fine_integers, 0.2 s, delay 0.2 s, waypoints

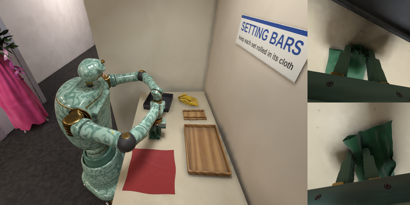R 528 -87 17, 0 0 -100, -100 3 0, 17. L 524 117 14, -1 0 -100, 100 -1 -1, 28. Base. Camera 577 -816 786, -7 82 -57, 100 5 -5
52801,-8720,1661,-21882,22514,36,1652,52408,11727,1390,-22227,-22105,213,2806,0,0,0

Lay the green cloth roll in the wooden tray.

52753,-8704,1704,-21904,22503,24,1048,52513,11730,1456,-22248,-22118,181,1799,-22,14,0
